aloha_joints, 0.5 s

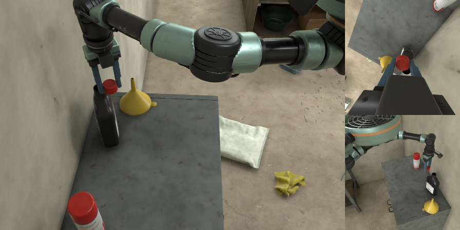R joints 19 101 98 64 76 88 23, 399 -414 267, -1 1 -100, 96 -26 -1, 39. Torso joints 746. Camera 703 183 910, -43 -48 -76, -74 67 0
[0.323, 1.758, 1.713, 1.125, 1.328, 1.533, 0.408, 0.48, 0.746]

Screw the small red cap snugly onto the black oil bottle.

[0.458, 1.734, 1.731, 0.895, 1.340, 1.553, 0.442, 0.00, 0.746]
